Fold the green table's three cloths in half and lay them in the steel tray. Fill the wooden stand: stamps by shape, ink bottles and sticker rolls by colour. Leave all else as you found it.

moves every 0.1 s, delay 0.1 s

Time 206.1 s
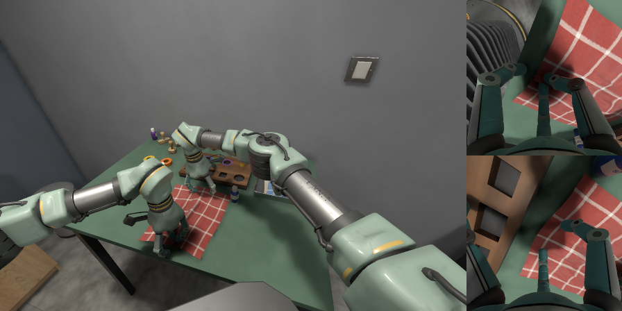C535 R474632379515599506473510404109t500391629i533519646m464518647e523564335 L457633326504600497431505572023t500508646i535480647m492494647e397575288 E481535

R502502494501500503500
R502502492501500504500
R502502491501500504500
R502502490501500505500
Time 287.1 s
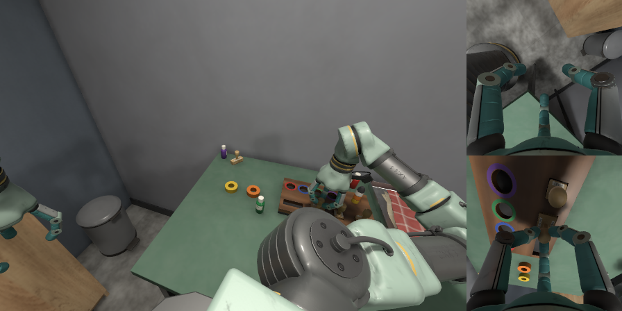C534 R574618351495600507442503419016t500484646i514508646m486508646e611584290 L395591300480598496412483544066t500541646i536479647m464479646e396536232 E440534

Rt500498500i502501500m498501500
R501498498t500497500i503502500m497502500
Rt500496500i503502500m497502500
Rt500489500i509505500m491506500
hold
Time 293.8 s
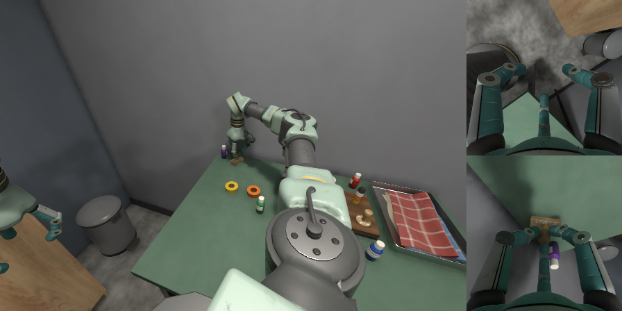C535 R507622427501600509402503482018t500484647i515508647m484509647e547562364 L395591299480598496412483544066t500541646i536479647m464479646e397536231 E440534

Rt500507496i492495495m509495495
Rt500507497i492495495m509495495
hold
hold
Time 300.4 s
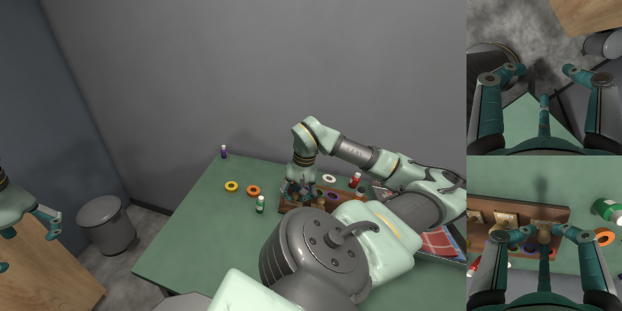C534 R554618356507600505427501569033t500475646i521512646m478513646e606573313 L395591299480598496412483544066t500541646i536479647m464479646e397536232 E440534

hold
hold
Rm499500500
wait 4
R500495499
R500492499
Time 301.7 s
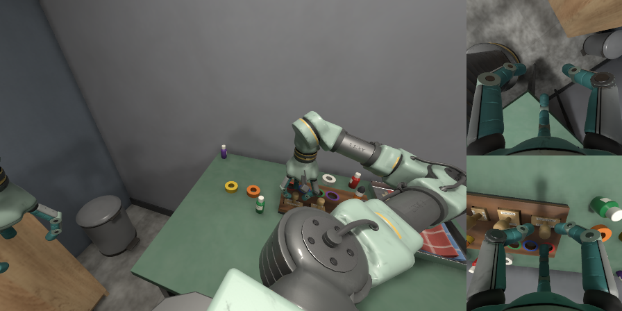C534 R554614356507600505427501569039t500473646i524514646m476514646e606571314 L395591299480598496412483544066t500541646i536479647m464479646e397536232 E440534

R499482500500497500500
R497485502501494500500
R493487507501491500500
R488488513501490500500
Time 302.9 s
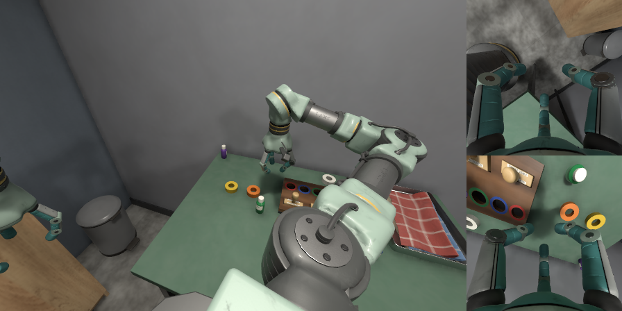C534 R536603378505599509410501543039t500473646i524514646m476514646e593561335 L395591299480598496412483544066t500541646i536479647m464479646e397536232 E440534

R465495541502488499500
R467496539502488499500
R468497538502488500500
R470498537501488500500
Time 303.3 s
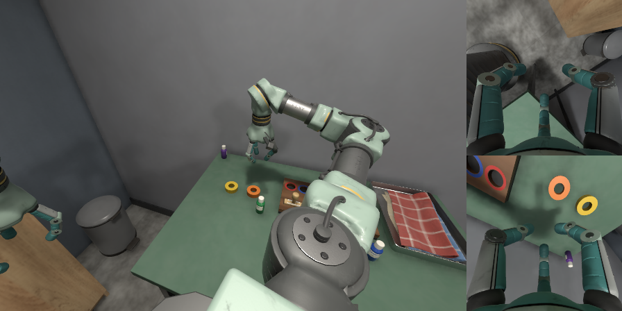C535 R523602394505599511404501528039t500473646i524514646m476514646e578559349 L395591299480598496412483544066t500541646i536479647m464479646e397536231 E440534

R470499538501489500500
R469500539502489500500
R467501542502489500500
R466501543502489500500
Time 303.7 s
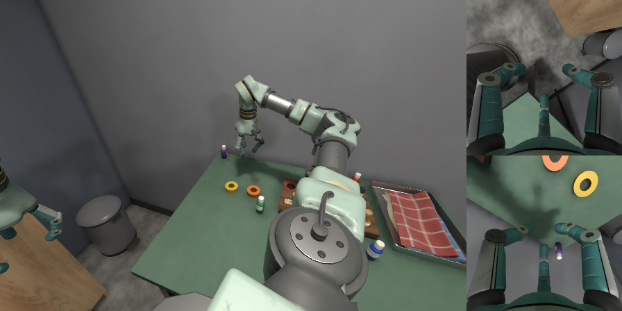C535 R514602405503599512401501517039t500473646i524514646m476514646e569559355 L395591299480598496412483544066t500541646i536479647m464479646e397536231 E440534

R466502544502490500500
R467503543502490500500
R469504542502490500500
R471504539502489500500
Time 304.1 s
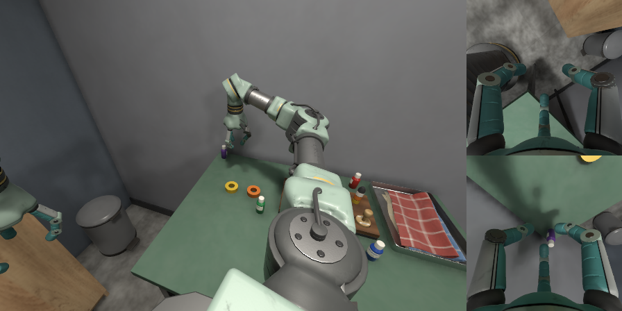C535 R502604423501599514400501503039t500473646i524514646m476514646e548559364 L395591299480598496412483544066t500541646i536479647m464479646e397536231 E440534

R474505535502489500500
R477507531502490500500
R482508524502490500500
R486508518502490500500
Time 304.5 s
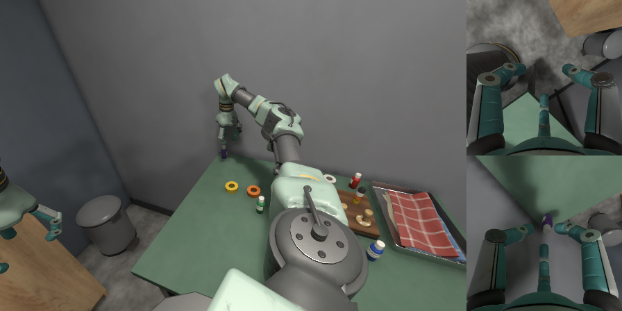C535 R493607434500599515400501491039t500473646i524514646m476514646e532559367 L395591299480598496412483544066t500541646i536479647m464479646e397536231 E440534

R492509511502492500500
R496511505502494500500
R499515501
R500519499501498500500
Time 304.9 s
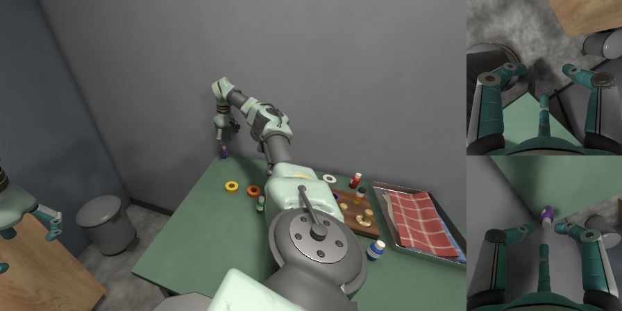C535 R491611437499599516401501483039t500473646i524514646m476514646e528561367 L396591299480598496412483544066t500541646i536479647m464479646e397536231 E440534

R500520498
R500519498
R501515498
R501511498
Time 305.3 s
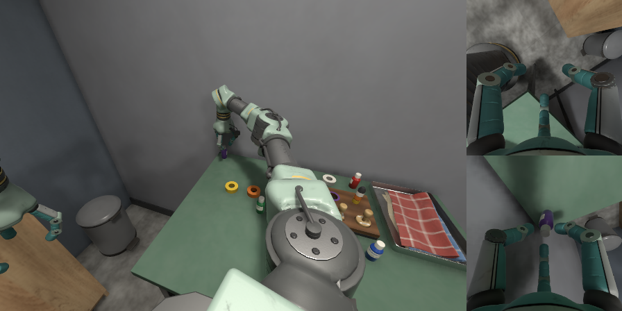C535 R491618438499599517402502482039t500473646i524514646m476514646e528564367 L395591299480598496412483544066t500541646i536479647m464479646e397536231 E440534

hold
hold
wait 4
R500498497
hold
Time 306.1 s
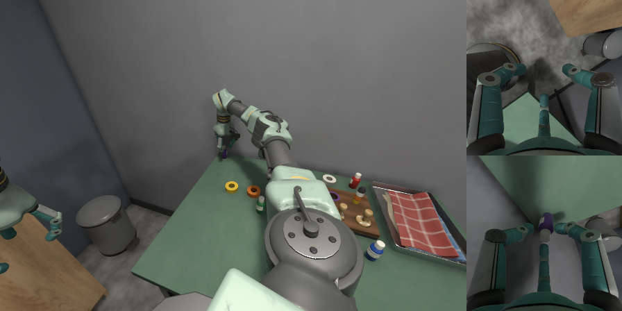C535 R491620437498599517402501482039t500473646i524514646m476514646e529565367 L395591299480598496412483544066t500541646i536479647m464479646e397536231 E440534

hold
hold
R500498498t500503500i497498500m503498500
R499499498t500511500i490494500m510495500
Rm510495500
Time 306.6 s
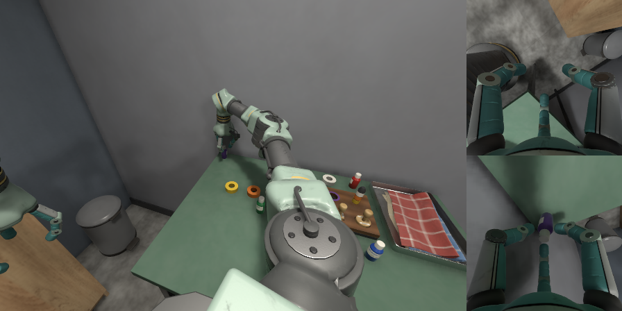C535 R491620437498599516402501482033t500476646i521512646m478512647e529565367 L396591299480598496412483544066t500541646i536479647m464479646e397536231 E440534

Ri493496500m507496500
Rt500503499i495497498m505497498
R500498498t500502500i498499500m503498500
Ri497498499m503498499
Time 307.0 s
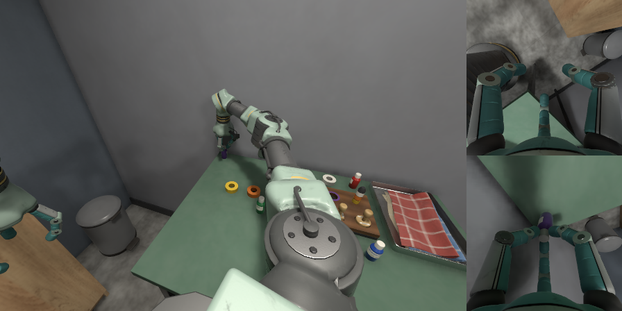C535 R491620437498599516402501482017t500483646i514508646m486508646e528565367 L396591299480598496412483544066t500541646i536479647m464479646e397536231 E440534

Rt500505498i494496497m507496497
Rt500507497i491495496m509495495
Ri492496496
Rt500507497i492496496m509495496
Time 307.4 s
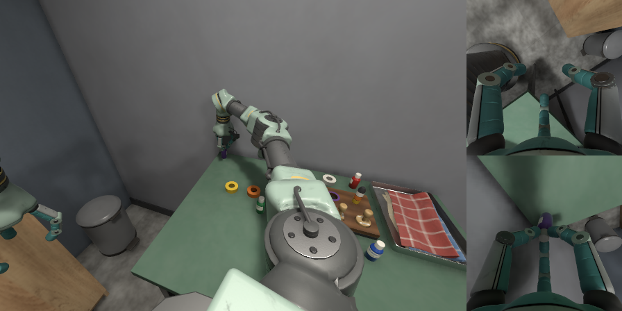C535 R490620437498599516402501482014t500485646i513507646m487508646e528565367 L396591299480598496412483544066t500541646i536479647m464479646e397536231 E440534

Ri492496496
hold
Rm508494496
hold
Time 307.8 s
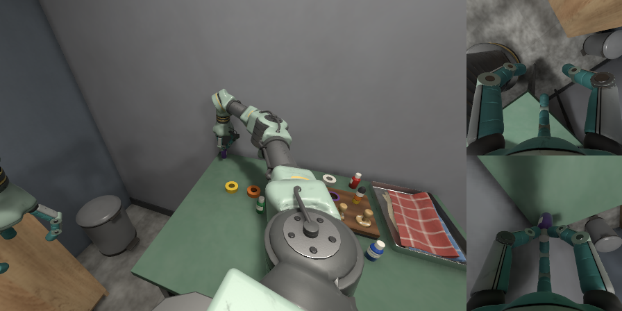C535 R490620437498599516402501482014t500485646i513507646m487508646e528565367 L396591299480598496412483544066t500541646i536479647m464479646e397536231 E440534

hold
R500495498
R500491498
R501486497499500500500
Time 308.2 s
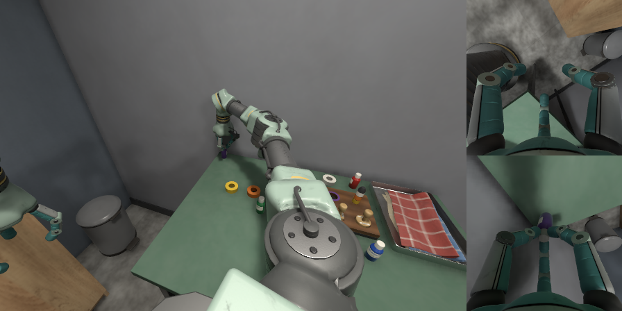C535 R490620437498599516402501482014t500485646i513507646m487508646e528565367 L396591299480598496412483544066t500541646i536479647m464479646e397536231 E440534

R501482496
R502480495498501500500
R503480494498502499500
R506481490499505499500
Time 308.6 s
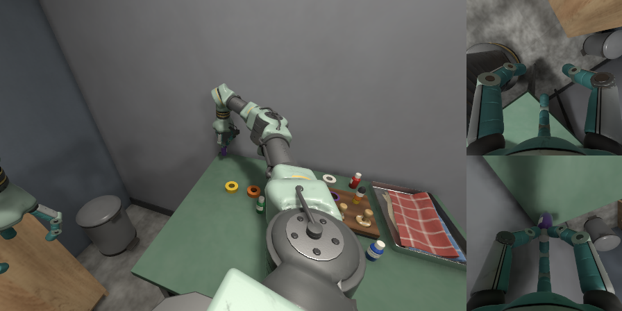C535 R491614437499599515401501483014t500485646i513507646m487508646e528562367 L396591299480598496412483544066t500541646i536479647m464479646e397536231 E440534

R510483485499508500500
R516484478500511500500
R523484472500513500500
R529485465500514500500
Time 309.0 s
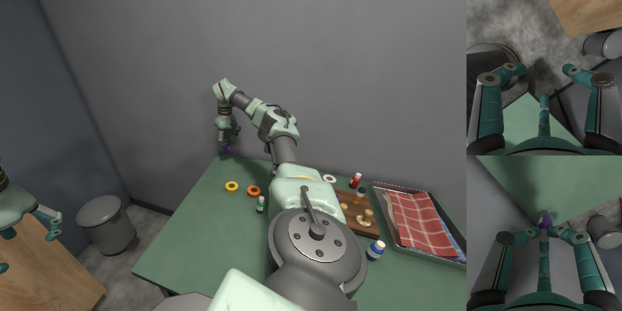C535 R494609432500599514400502492014t500485646i513507646m487508646e533561366 L396591299480598496412483544066t500541646i536479647m464479646e397536231 E440534

R534487460500515500500
R538490460500516500500t500508496i490495495m510493494
R539492462499516500500t500509496i489495495m511493494
R539495466499515500500t500510496i488494494m512492493
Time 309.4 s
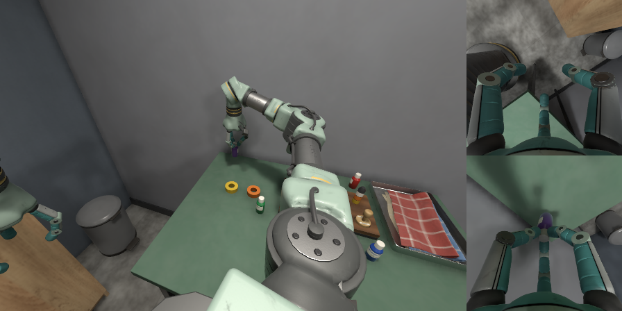C535 R507605418503599515401502512014t500485646i512507646m487508646e555560362 L395591299480598496412483544066t500541646i536479647m464479646e397536231 E440534

R539497470499514500500
R539498472499514500500t500508496i490495495m510493494
R539498473500514500500t500506497i492496496m508494496
R539498473500514500500e535500481
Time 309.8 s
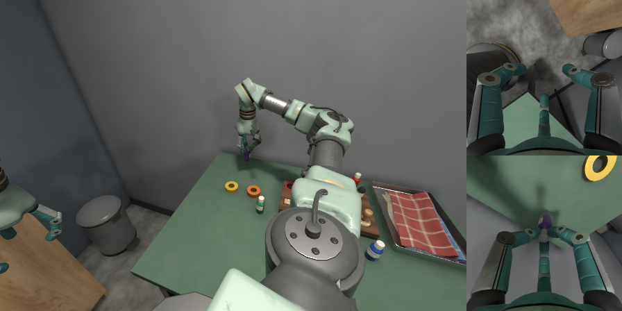C535 R520605409506599513404502528014t500485646i512507646m487508646e569558355 L395591299480598496412483544066t500541646i536479647m464479646e397536231 E440534

R539499473500514500500e534501479
R539499473499514500500t500507497e532502478
R540499473499513500500e531501477
R540499473499513500500e531501475
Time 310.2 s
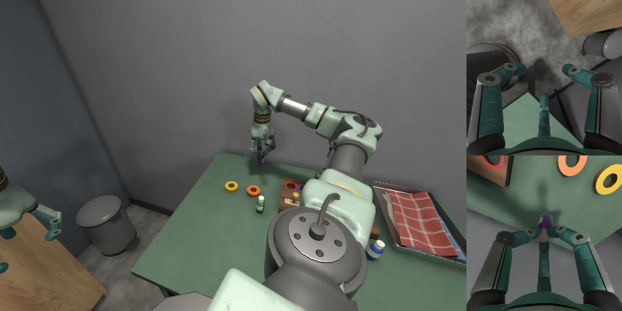C535 R533605400508599512410502543014t500485646i512507646m487507646e581558347 L395591299480598496412483544066t500541646i536479647m464479646e397536231 E440534

R541498474500513500500e530502474
R541498474500514500500
R541498474500514500500
R541498474500514500500
